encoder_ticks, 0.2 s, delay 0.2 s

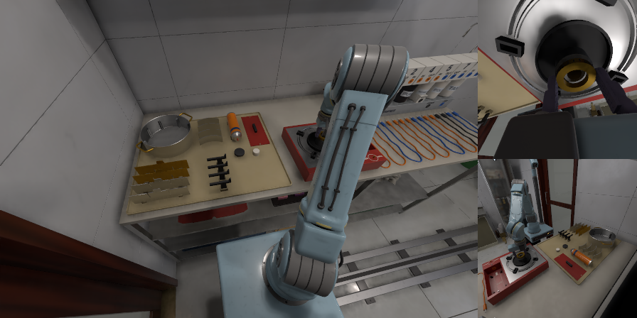R joints 29 34 -6 96 -11 59 -38, 505 -292 122, 0 -1 -100, -25 -97 1, 52. Torso joints 465. Base. Head -12 51. Camera 15 169 648, 62 -13 -77, -21 -98 0
2376,2436,1975,3139,1918,2716,1618,52,465,0,0,2048,1912,2623

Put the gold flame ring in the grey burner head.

2376,2443,1976,3146,1924,2698,1623,42,465,0,0,2048,1913,2623
